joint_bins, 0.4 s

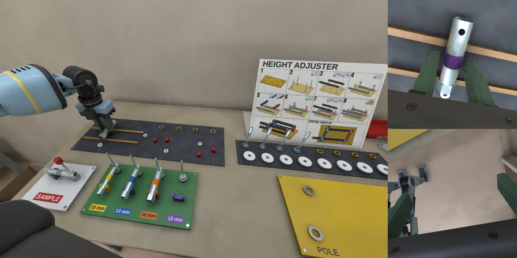R joints 58 124 -10 109 125 -97 11, 322 -500 1098, 0 0 -100, 0 -100 0, 110. L joints 123 68 -97 82 -89 84 -155, 534 505 835, 0 0 -100, 19 -98 0, 33. Torso joints 341. Base. Head 18 43. Camera 215 26 1247, 70 23 -68, 31 -95 0

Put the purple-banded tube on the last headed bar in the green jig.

128 128 128 128 128 128 128 255 124 127 127 127 127 123 128 76 128 128 128 128 128 128
